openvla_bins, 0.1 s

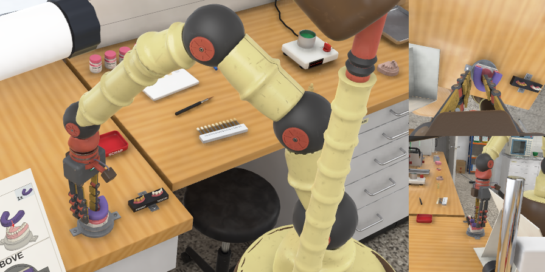R -285 177 1654, -7 76 64, 60 -48 64, 31. Base. Camera 1288, 8 -76 -64

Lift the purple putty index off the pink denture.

128 128 128 128 128 128 35 128 128 128
